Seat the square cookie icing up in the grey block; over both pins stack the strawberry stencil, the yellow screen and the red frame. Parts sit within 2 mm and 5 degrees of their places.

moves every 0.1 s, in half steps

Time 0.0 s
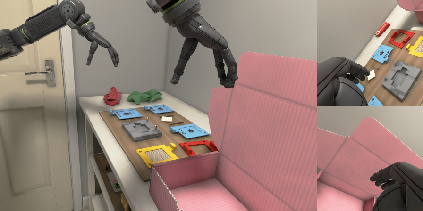C519 R522523349500600500599500516081t513490603i518589604m503590605r489590602l476588586e471474273 L450534449500600500401500484081t513510603i518411604m503410605r489410602l476412586e360523450

R497498497 L497498497
R497494497 L497494497
R497482497e500484503 L497480497e501482501
R497464497e500468503 L499462499e503466500
R497446497e500452503 L499446499e504450502
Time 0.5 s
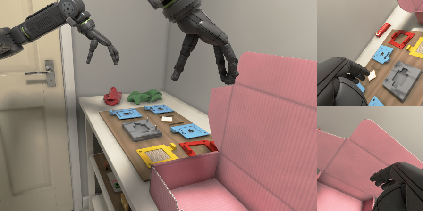C519 R522521349500600500599500516081t513490603i518589604m503590605r489590602l476588586e471471273 L450531449500600500401500484081t513510603i518411604m503410605r489410602l476412586e360521450

R497440497e500448503 L497440497e504446502
R497440497e500448503 L499440496e504446502
R497444497e500450503 L499444496e504446502
R499450499e501452501 L497450497e501450501
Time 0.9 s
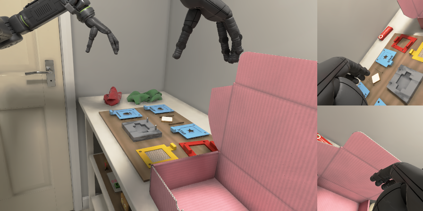C519 R521510349500600500599500516081t513490603i518589604m503590605r489590602l476588586e471462273 L450521448500600500401500484081t513510603i518411604m503410605r489410602l476412586e360512450

R499450499e501452501 L497448497e500450500
R497452497e501452501 L497450497e500450500
R497458497e501454501 L497458497e497452500
R499474496e504468502 L497474497e496466498
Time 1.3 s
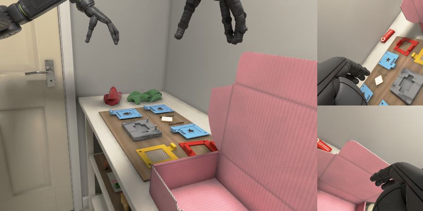C519 R522502349500600500599500516081t513490603i518589604m503590605r489590602l476588586e471454273 L450513448500600500401500484081t513510603i518411604m503410605r489410602l476412586e360503450

hold
hold
hold
hold
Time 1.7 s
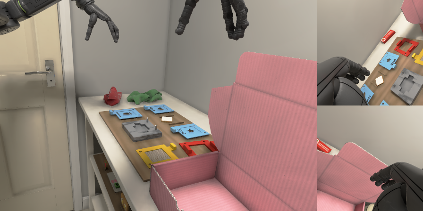C519 R522501349500600500599500516081t513490603i518589604m503590605r489590602l476588586e471452273 L450512449500600500401500484081t513510603i518411604m503410605r489410602l476412586e360501450

hold
hold
B502507500
B504519500
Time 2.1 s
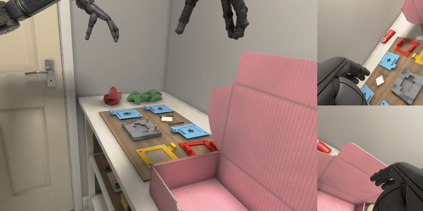C519 R522501349500600500599500516081t513490603i518589604m503590605r489590602l476588586e471452274 L450511449500600500401500484081t513510603i518411604m503410605r489410602l476412586e360501451

B507533500
B510542500
L498506515 B511545500
B510542500
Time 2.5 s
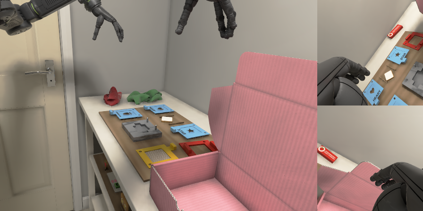C519 R523501370500600499599500516081t513490603i518589604m503590605r489590602l476588586e473452291 L451512469500600499401500484081t513510603i518411604m503410605r489410602l476412586e361501467

B507533500
B504520500
hold
hold
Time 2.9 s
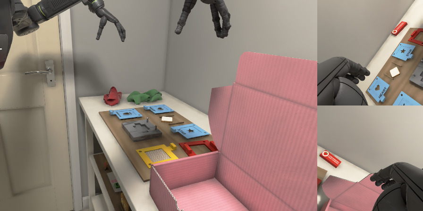C519 R523501376500600500599500516081t513490603i518589604m503590605r489590602l476588586e473451299 L451512476500600500401500484081t513510603i518411604m503410605r489410602l476412586e362501477

hold
hold
hold
hold
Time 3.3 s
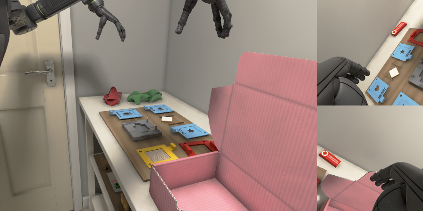C519 R524501376500600500599500516081t513490603i518589604m503590605r489590602l476588586e473452300 L451512475500600500401500484081t513510603i518411604m503410605r489410602l476412586e361501476

hold
hold
hold
hold
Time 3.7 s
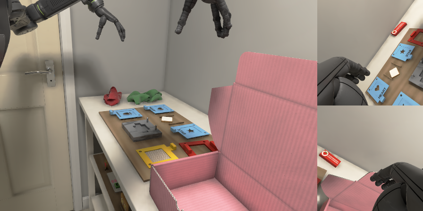C519 R523501375500600500599500516081t513490603i518589604m503590605r489590602l476588586e473452300 L451512475500600500401500484081t513510603i518411604m503410605r489410602l476412586e361501476

hold
hold
hold
L500500497
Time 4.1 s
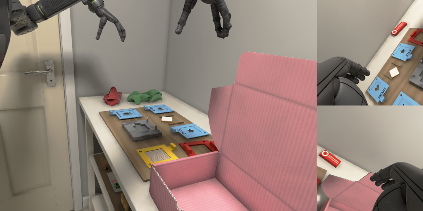C519 R523501376500600500599500516081t513490603i518589604m503590605r489590602l476588586e473452300 L451512475500600500401500484081t513510603i518411604m503410605r489410602l476412586e361501476

L501504499496500498500
L506510500493500498500e506510500
L510518505489500497500e511518501
L515526508486500496500e511524501
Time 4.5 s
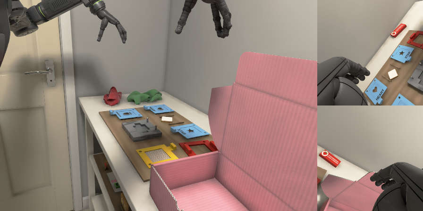C519 R523501375500600500599500516081t513490603i518589604m503590605r489590602l476588586e473451300 L453514476501600495401500484081t513510603i518411604m503410605r489410602l476412586e362503476

L519534509483500496500e514528501
L525540510482500495500e516532499
L531546507479502495500e521538500
L538554503478502493500e524538500
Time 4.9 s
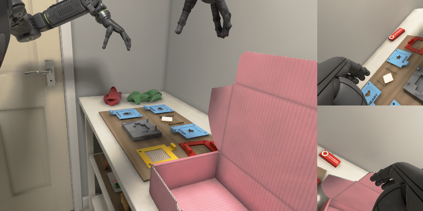C519 R523501376500600500599500516081t513490603i518589604m503590605r489590602l476588586e473451300 L458522478503599483401501485081t513510603i518411604m503410605r489410602l476412586e365508476

L544560501475502493500e530540500
L551568497475502493500e537544499
L557574491475504493500e544546498
L564578485475506493500e550544498
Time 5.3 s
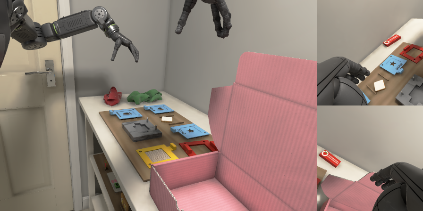C519 R523501376500600500599500516081t513490603i518589604m503590605r489590602l476588586e473452300 L467534477506595468401502487081t513510603i518411604m503410605r489410602l476412586e371515476

L571582476478506493500e557542497
L575584470479506495500e562538497
L578584464483508496500e570534496
L581582459487510498500e575528497
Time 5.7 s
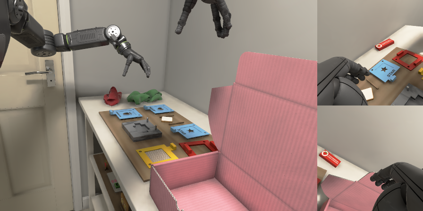C519 R523501376500600500599500516081t513490603i518589604m503590605r489590602l476588586e473451300 L481549471506590456400502492081t513510603i518411604m503410605r489410602l476412586e381522476

L581580456493510498500e578522497
L579578456499510499500e580514495
L576574458503510500500e580506495
L570566464507510499500e580496495
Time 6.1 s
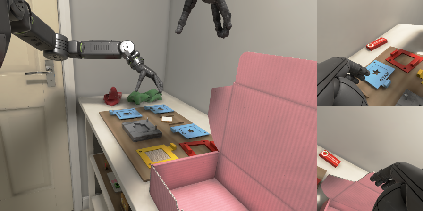C519 R524501376500600500599500516081t513490603i518589604m503590605r489590602l476588586e473451300 L495562464502589454400502498081t513510603i518411604m503410605r489410602l476412586e395525475

L566560472513510499500e578488497
L560552483517510501500e575480497
L555546496523508501500e571476495
L548536508525506501500e565470495
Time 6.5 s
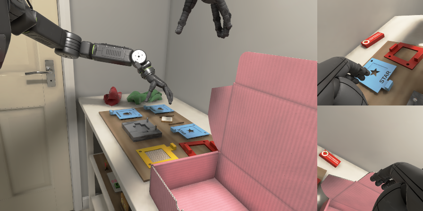C519 R524501375500600500599500516081t513490603i518589604m503590605r489590602l476588586e473452300 L505572462499593463400501504081t513510603i518411604m503410605r489410602l476412586e408522475

L543528520528506499500e558466496
L537518531528504499500e554464497
L531510540531504499500e548464497
L526502547530502500500e541466495
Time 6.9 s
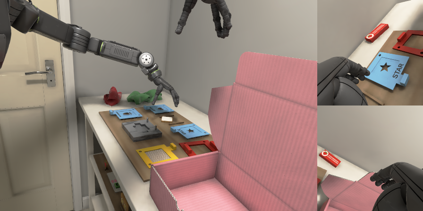C519 R524501376500600500599500516081t513490603i518589604m503590605r489590602l476588586e473451300 L512576469499598479400500507081t513510603i518411604m503410605r489410602l476412586e417516474

L522498548528502499500e537466496
L517492549526500498500e529470496
L513488545523500498500e524470497
L510486537520500498500e521476497
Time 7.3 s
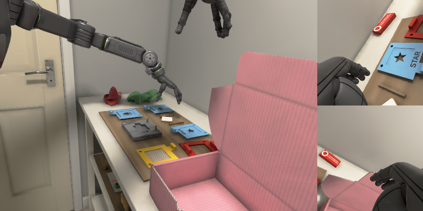C519 R524501376500600500599500516081t513490603i518589604m503590605r489590602l476588586e473451300 L516575478499600494400500508081t513510603i518411604m503410605r489410602l476412586e422510474

L506488530514500498500e517480498
L503492519511500498500
L501494510
hold
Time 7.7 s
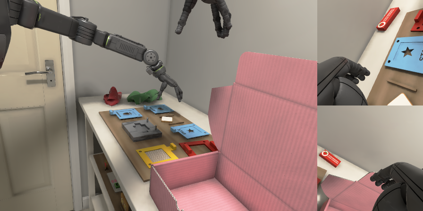C519 R524501375500600500599500516081t513490603i518589604m503590605r489590602l476588586e473451300 L517574482500600500400500508081t513510603i518411604m503410605r489410602l476412586e423507474

hold
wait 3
L496496496
hold
L496496496
